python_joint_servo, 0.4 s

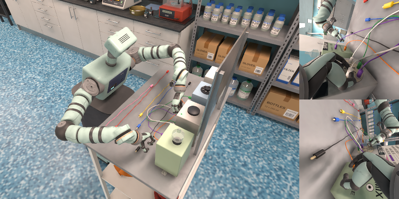R joints 77 86 -41 91 140 -74 -58, 617 -310 57, 50 0 -87, -1 100 0, 12, tips 15 22 91, 15 57 91, 5 36 62. L joints 125 42 -85 78 123 -54 -23, 640 -57 96, 44 0 -90, 0 100 0, 3, tips 14 -28 91, 16 -49 91, 5 -38 53. Torso joints 107. Base. Camera 886 -756 864, -39 62 -68, 84 54 1
right.servo_j([1.337, 1.500, -0.721, 1.590, 2.446, -1.297, -1.016])
right.gripper.move(0.012)
right.move_thumb(0.015, 0.022, 0.091)
right.move_index(0.015, 0.057, 0.091)
right.move_middle(0.005, 0.036, 0.062)
left.servo_j([2.184, 0.742, -1.485, 1.359, 2.155, -0.942, -0.393])
left.gripper.move(0.003)
left.move_thumb(0.014, -0.028, 0.091)
left.move_index(0.016, -0.049, 0.091)
left.move_middle(0.005, -0.038, 0.053)
torso.move(0.107)
base.move(0.000, 0.000, 0.000)

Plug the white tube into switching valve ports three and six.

right.servo_j([1.338, 1.498, -0.722, 1.588, 2.446, -1.298, -1.016])
right.move_thumb(0.015, 0.022, 0.090)
right.move_middle(0.005, 0.037, 0.062)
left.servo_j([2.181, 0.736, -1.482, 1.345, 2.158, -0.946, -0.402])
left.gripper.move(0.000)
left.move_thumb(0.016, -0.035, 0.088)
left.move_index(0.017, -0.042, 0.088)
